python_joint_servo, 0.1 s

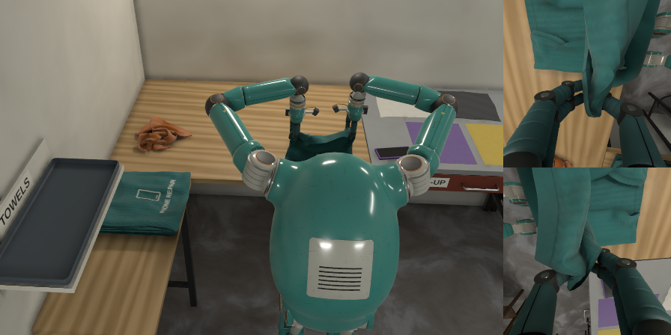R joints 121 60 -71 108 102 -94 76, 476 -101 965, 7 0 -100, 100 0 7, 0, tips 0 -9 146, 12 5 147, -12 4 147. L joints 114 61 -65 112 97 -96 78, 473 114 951, 9 0 -100, -100 -1 -9, 2, tips 0 11 146, 12 -8 146, -12 -8 147. Torso joints 384. Base. Camera -1113 204 2074, 77 4 -63, 5 -100 0
right.servo_j([2.105, 1.046, -1.237, 1.891, 1.772, -1.644, 1.332])
right.gripper.move(0.000)
right.move_thumb(0.000, -0.009, 0.146)
right.move_index(0.012, 0.005, 0.147)
right.move_middle(-0.012, 0.004, 0.147)
left.servo_j([1.997, 1.067, -1.142, 1.949, 1.699, -1.679, 1.359])
left.gripper.move(0.002)
left.move_thumb(0.000, 0.011, 0.146)
left.move_index(0.012, -0.008, 0.146)
left.move_middle(-0.012, -0.008, 0.147)
torso.move(0.384)
base.move(0.000, 0.000, 0.000)

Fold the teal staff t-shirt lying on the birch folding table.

right.servo_j([2.139, 1.066, -1.210, 1.923, 1.806, -1.675, 1.357])
right.move_thumb(0.000, 0.019, 0.130)
right.move_index(0.012, -0.015, 0.136)
right.move_middle(-0.012, -0.017, 0.135)
left.servo_j([2.032, 1.074, -1.116, 1.979, 1.732, -1.708, 1.392])
left.gripper.move(0.000)
left.move_thumb(0.000, -0.014, 0.131)
left.move_index(0.012, 0.013, 0.136)
left.move_middle(-0.012, 0.014, 0.136)
